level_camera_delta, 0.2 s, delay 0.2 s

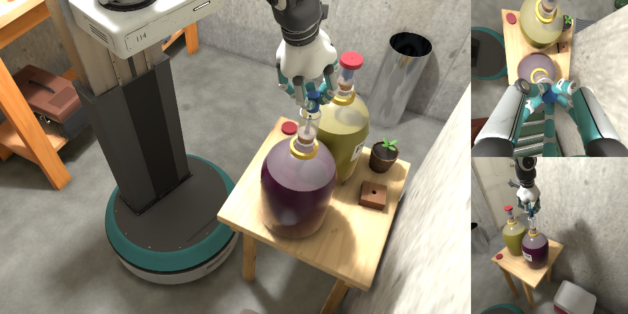R 146 520 567, 28 96 7, 18 2 -98, 22, tips 0 -19 147, 19 -6 146, 11 16 147, -11 15 147, -19 -7 147. Base. Camera 964, -1 78 62, 100 1 0

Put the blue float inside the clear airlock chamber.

R500507500498500506485t500507497i492503497m495494496r505492496l507501497 B500500500
